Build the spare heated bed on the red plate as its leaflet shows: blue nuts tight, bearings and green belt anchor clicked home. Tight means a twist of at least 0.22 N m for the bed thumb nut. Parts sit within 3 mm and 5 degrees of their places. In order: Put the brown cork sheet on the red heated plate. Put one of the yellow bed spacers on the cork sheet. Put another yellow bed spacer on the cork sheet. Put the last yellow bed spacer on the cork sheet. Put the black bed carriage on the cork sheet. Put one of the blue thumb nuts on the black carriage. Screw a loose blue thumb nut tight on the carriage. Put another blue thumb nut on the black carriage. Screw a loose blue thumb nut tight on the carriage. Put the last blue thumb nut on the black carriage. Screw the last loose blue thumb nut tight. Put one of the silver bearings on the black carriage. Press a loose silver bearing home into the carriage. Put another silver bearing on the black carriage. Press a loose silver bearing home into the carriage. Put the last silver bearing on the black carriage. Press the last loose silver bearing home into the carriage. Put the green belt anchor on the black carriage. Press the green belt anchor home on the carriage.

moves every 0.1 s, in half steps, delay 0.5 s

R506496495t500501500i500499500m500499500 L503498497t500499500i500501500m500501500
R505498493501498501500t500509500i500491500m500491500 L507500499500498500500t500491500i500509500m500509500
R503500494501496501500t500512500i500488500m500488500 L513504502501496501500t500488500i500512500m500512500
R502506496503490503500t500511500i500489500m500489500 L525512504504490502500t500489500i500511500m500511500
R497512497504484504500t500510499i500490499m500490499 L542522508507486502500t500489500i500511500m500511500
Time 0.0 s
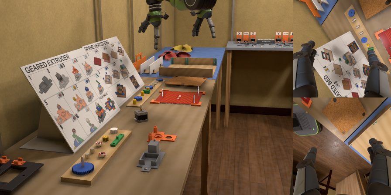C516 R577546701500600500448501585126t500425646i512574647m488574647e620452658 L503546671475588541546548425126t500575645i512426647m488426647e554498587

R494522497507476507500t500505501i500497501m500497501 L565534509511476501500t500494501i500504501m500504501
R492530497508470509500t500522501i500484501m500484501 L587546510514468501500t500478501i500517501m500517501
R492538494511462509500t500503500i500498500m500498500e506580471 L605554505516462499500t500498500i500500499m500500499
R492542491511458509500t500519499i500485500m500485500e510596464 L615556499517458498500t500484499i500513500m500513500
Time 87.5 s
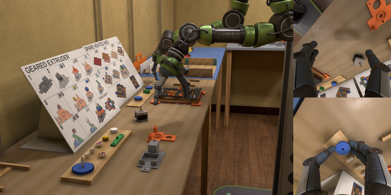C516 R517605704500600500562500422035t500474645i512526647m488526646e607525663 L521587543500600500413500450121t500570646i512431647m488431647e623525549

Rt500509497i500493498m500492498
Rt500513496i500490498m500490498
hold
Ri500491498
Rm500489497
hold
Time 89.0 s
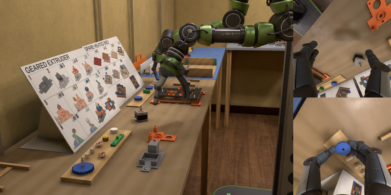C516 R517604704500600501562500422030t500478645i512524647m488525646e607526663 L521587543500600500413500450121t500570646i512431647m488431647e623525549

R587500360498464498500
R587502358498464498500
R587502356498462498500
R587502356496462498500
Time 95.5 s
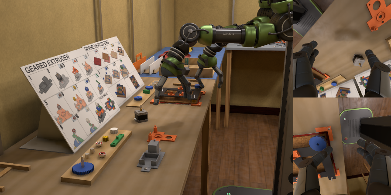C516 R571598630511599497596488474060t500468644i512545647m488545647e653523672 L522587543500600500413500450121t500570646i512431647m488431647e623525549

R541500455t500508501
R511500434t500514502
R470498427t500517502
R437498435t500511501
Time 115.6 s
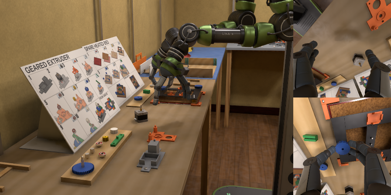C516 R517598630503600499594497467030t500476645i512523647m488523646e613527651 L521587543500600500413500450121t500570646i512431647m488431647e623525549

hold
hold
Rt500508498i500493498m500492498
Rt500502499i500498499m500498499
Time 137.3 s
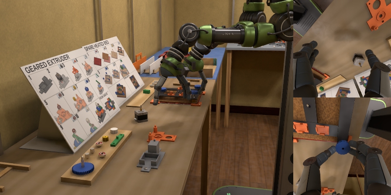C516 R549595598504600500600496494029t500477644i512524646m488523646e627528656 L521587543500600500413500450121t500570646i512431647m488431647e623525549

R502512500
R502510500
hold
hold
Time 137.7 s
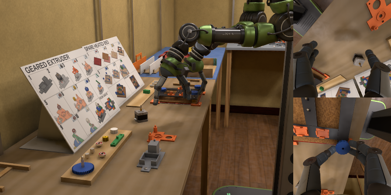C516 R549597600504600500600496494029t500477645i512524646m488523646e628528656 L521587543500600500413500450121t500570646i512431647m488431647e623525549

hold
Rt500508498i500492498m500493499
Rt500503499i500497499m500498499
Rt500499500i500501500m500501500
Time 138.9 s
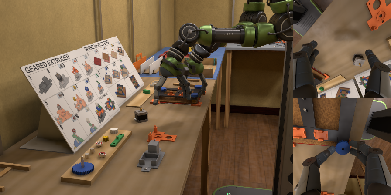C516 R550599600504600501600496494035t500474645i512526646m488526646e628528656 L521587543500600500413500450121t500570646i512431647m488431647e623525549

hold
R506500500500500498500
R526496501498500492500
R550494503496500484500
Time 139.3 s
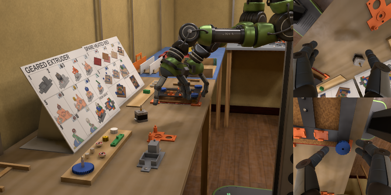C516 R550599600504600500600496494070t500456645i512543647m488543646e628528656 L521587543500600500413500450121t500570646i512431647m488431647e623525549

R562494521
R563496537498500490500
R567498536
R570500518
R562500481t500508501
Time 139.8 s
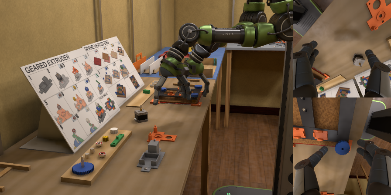C516 R550599600505600500600495494074t500454645i512545646m488545646e628528657 L521587543500600500413500450121t500570646i512431647m488431647e623525549

R543500449t500511501
R508498428t500511501
R472498421
R445498449t500498500
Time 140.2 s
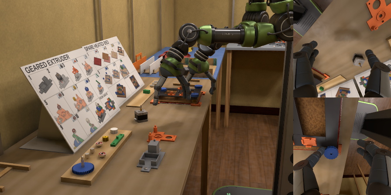C516 R559598604511599499599489494081t500447645i512545646m488545646e633528662 L521587543500600500413500450121t500570646i512431647m488431647e623525549

R434500485t500493500
R445502527t500488500
R465502561t500484500
R502502578t500483500
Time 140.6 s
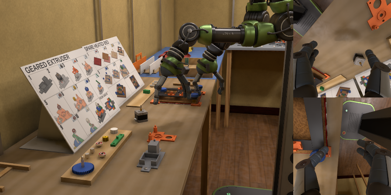C516 R567598601511599499599489492069t500459646i512545646m488545646e634528664 L522587544499600500413500450121t500570646i512431647m488431647e623525549

R538506581t500490500
R561502543
R566500503t500504501
R549500461t500508501
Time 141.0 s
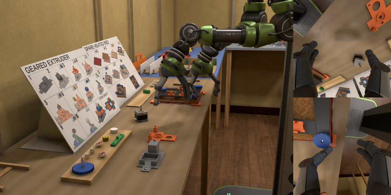C516 R559598594511599499599488495063t500465645i512545646m488545646e628528657 L522587542500600501413500450121t500570646i512431647m488431647e623525549

R521500434t500510501
R484498424t500511500
R452498427t500504500
R435498465t500496500
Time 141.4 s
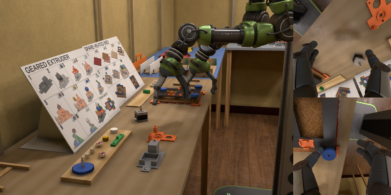C516 R561598605512599499599488495085t500443645i512545646m488545646e634528663 L521587544500600500413500450121t500570646i512431647m488431647e623525549

R434500506t500490500
R455502547t500485500
R486502574t500483500
R524504581t500486500
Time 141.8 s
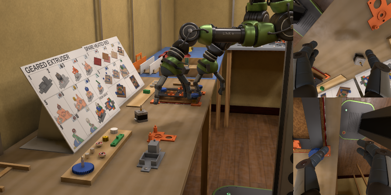C516 R567598600511599499599489492068t500460646i512545646m488545646e633528663 L522587544499600500413500450121t500570646i512431647m488431647e623525549

R555504561
R566502518t500502501
R558500479t500506501
R533500445t500510501
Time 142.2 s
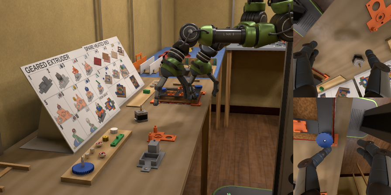C516 R558598594511599498599489495068t500460645i512545646m488545646e628528657 L522588542500600501413500450121t500570646i512431647m488431647e623525549

R502498426t500512501
R466498423t500509501
R439498445
R434500489t500492500
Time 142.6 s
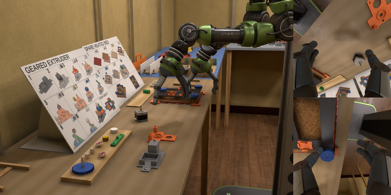C516 R562598605511599499599489494086t500442645i512545646m488545646e635527664 L521587544500600500413500450121t500570646i512431647m488431647e623525549

R443502531t500487500
R472502563500498500500t500483500
R506502582t500483500
R542504573t500492499
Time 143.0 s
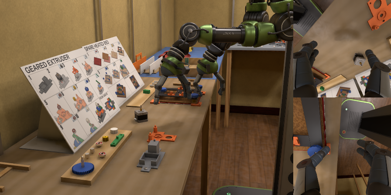C516 R566598598511599499599489492066t500462645i512545646m488545646e632528662 L522587544499600500413500450121t500570646i512431647m488431647e623525549

R563504539t500501500
R562500493t500505500
R545500457t500508501
R498500424t500511501
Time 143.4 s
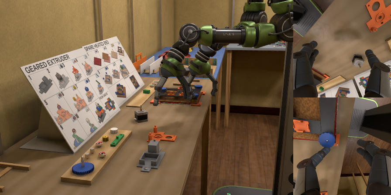C516 R557598595511599498599489496074t500454646i512545646m488545646e629528657 L521588542500600501413500450121t500570646i512431647m488431647e623525549

R448498405t500510501
R424498420t500502501
R425498466t500489501
R457502529t500483501
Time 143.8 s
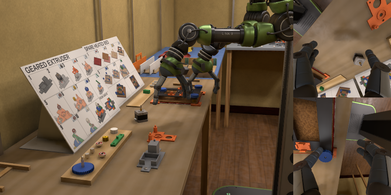C516 R564598605511599499599489495086t500442644i512545646m488545646e635527664 L521587544500600500413500450121t500570646i512431647m488431647e623525549

R496502572t500485500
R540500587t500494500
R566498582
R575500548t500506500
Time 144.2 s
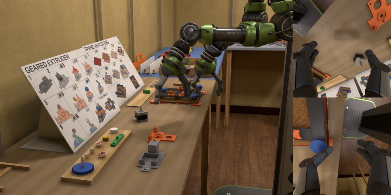C516 R562598594511599499599489493060t500468644i512545646m488545646e629528658 L522587544499600500413500450121t500570646i512431647m488431647e623525549

R566500508t500511501
R531498459t500509500
R494498428t500503500
R458500417
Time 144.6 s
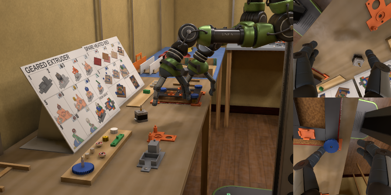C516 R557598600512599499599488495082t500446645i512545646m488545646e631528659 L521588543500600500413500450121t500570646i512431647m488431647e623525549

R436500423
R427498448t500489500
R432500482t500483501
R454502507t500483500
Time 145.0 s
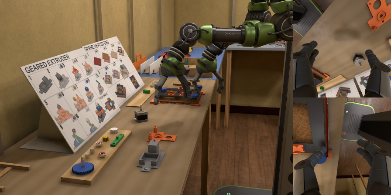C516 R568598605511599499599489495075t500453645i512545646m488545646e637527666 L522587544500600500413500450121t500570646i512431647m488431647e623525549

Rt500494500
Rt500501500
Rt500504500
hold
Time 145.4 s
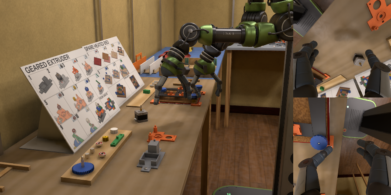C516 R561598593511599499599489494064t500464645i512545646m488545646e628528657 L522587543499600500413500450121t500570646i512431647m488431647e623525549

hold
hold
hold
R500500500
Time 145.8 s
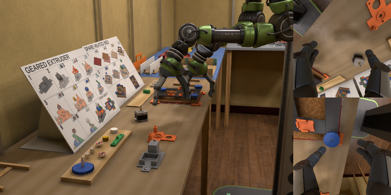C516 R555598594512599499599488495078t500450645i512545646m488545646e626528655 L521587543500600500413500450121t500570646i512431647m488431647e623525549

hold
R500500500
hold
hold
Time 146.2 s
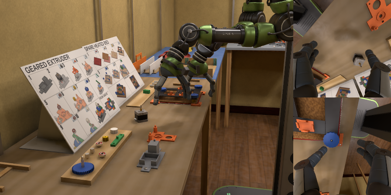C516 R555598594512599499599488495075t500453645i512545646m488545646e626528655 L521587543500600500413500450121t500570646i512431647m488431647e623525549

R498502512500500506500
R493504526502500512500t500505500i500496500m500495500
R489504536502500516500t500513500i500488500m500488500
R485504538502500516500i500488500m500488500
R481504528502500512500i500493500m500493500
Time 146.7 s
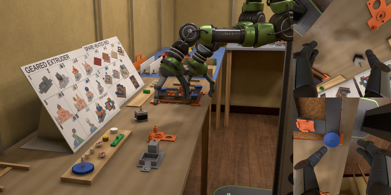C516 R555598594512599499599488495075t500453645i512545646m488545646e626528654 L521587543500600500413500450121t500570646i512431647m488431647e623525549

R478502517t500520496i500486498m500486498
R482500508t500534488i500474493m500474493
Rt500531488i500474493m500474493
Rt500489503i500509502m500509502
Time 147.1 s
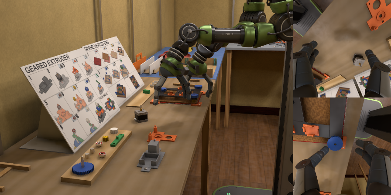C516 R553599597506600500600494495061t500460645i512539647m488538646e627528656 L521587543500600500413500450121t500570646i512431647m488431647e623525549

Rt500498503i500500502m500501502
Rt500512497i500489498m500489498
Rt500530487i500476492m500476492
Rt500531485i500474490m500475491
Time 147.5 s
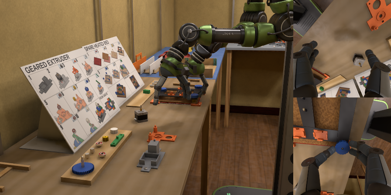C516 R550600600502600500600498495028t500477642i512523644m488523644e628528657 L521587543500600500413500450121t500570646i512431647m488431647e623525549

Rt500530485i500473490m500474490
hold
Rt500529486
hold
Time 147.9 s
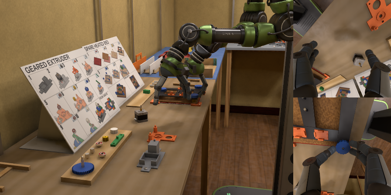C516 R550599600502600500600498495029t500477644i512524646m488524646e628528657 L522587543500600500413500450121t500570646i512431647m488431647e623525549

hold
R502498502500534500500
R502500502500570500500
R502498502502598502500
R502498502502606502500
R502498502502582502500
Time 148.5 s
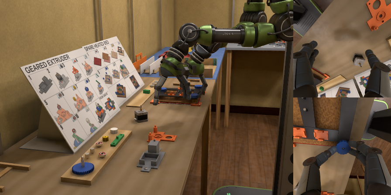C516 R550600600502600500600498494027t500479643i512523646m488523645e628528657 L521587543500600500413500450121t500570646i512431647m488431647e623525549

hold
hold
hold
hold
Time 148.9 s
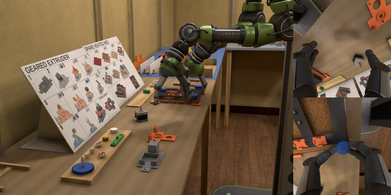C516 R550600600503600500592497462027t500479643i512523646m488523645e626528654 L521587543500600500413500450121t500570646i512431647m488431647e623525549

hold
hold
hold
hold
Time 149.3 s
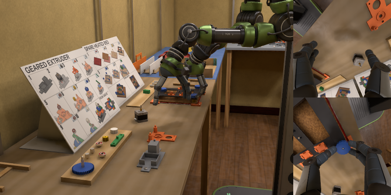C516 R550600600502600500579498438027t500479643i512523646m488523645e622528651 L521587543500600500413500450121t500570646i512431647m488431647e623525549

R504498502
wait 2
Rt500523491i500480493m500480494
Rt500508497i500493498m500493498
Rt500499500i500501500m500501500
Rt500498500i500502500m500502500
Rt500497500i500503500m500503500
Rt500497500i500504500m500503500
Rt500492501i500508500m500507500
hold
Rt500494501
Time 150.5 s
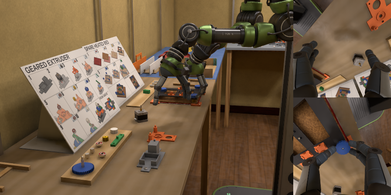C516 R550599600502600500578498438031t500476644i512524646m488525646e622528651 L521587543500600500413500450121t500570646i512431647m488431647e623525549

Rt500497501m500502501
R502496500
R502482500
R500466506t500504500i500497500m500496500
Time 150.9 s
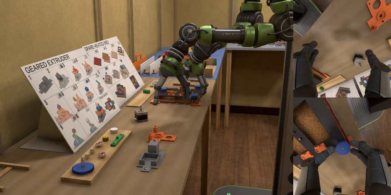C516 R550599601502600500578498437041t500471644i512529646m488530646e622528651 L521587543500600500413500450121t500570646i512431647m488431647e623525549

R489456530t500505500i500496501m500495500
R477456559m500495500
R462470597500498500500t500505500i500496500m500495500
R451486627t500501500i500499500m500499500
R445496645500496500500t500509498i500492498m500492498
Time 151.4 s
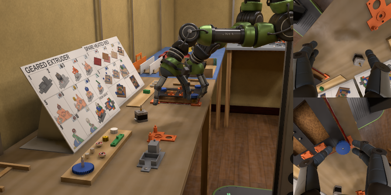C516 R550599600502600500578498437049t500467645i512533646m488533647e622528651 L521587543500600500413500450121t500570646i512431647m488431647e623525549

R443502653t500501500i500497500m500498500
R440502655500496500500t500509498i500493499m500493499
R438504657t500497501i500501501m500502501
R438504657500496500500
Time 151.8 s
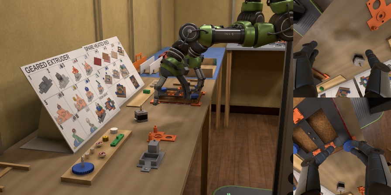C516 R547593607502600500578498437040t500472645i512529647m488528647e624528653 L521587543500600500413500450121t500570646i512431647m488431647e623525549

R438504657
R438504657i500501500
R438504657502496502500
R436504657500496502500
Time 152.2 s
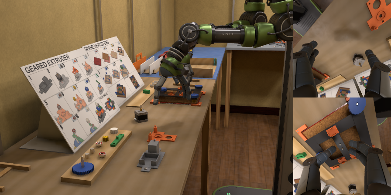C516 R538592630503600499579497439030t500477645i512524646m488523646e628528656 L521587543500600500413500450121t500570646i512431647m488431647e623525549

R438504657
R443502649500496500500
R449502635
R458500609
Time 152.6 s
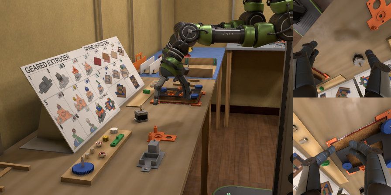C516 R528593654504600498580496440034t500474645i512525647m488525647e625528656 L521587543500600500413500450121t500570646i512431647m488431647e623525549

R468500581
R481498550
hold
hold
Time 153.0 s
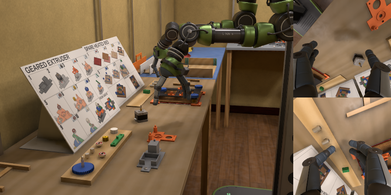C516 R518594678504600497581496442034t500474645i512525647m488525647e616527658 L521587543500600500413500450121t500570646i512431647m488431647e623525549

hold
R502500500
hold
R502502500
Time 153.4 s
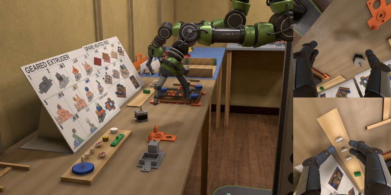C516 R512594693504600498582495443034t500474645i512525647m488525647e607526662 L521587543500600500413500450121t500570646i512431647m488431647e623525549

R500512498500496500500
R496526496500494500500
R494540496
R494546496500494502500
R496546498
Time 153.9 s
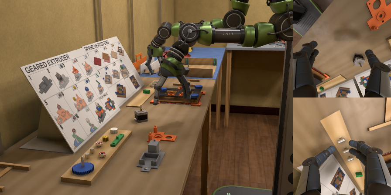C516 R512594694504600498582496443034t500474645i512525647m488525647e607526662 L521587543500600500413500450121t500570646i512431647m488431647e623525549

R500542498
R502530498
hold
hold
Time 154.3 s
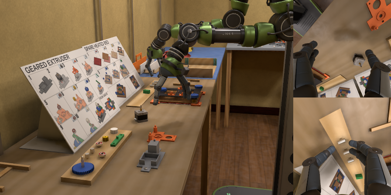C516 R511598694504600498583496444034t500474645i512525647m488525647e606525662 L521587543500600500413500450121t500570646i512431647m488431647e623525549

Rt500504500i500496500m500495500
Rt500505500i500495500
Ri500495500m500495500
Rt500505500i500495500m500495500
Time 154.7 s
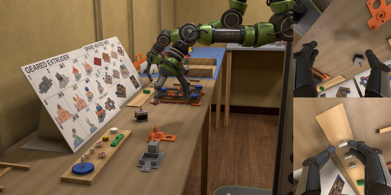C516 R511605693503600498584496446034t500474645i512525647m488525647e604525663 L521587543500600500413500450121t500570646i512431647m488431647e623525549

Rt500505500i500495500m500495500
Rt500502500i500499500m500499500
Rt500503499i500497499m500497499
Rt500507497i500494498m500495498
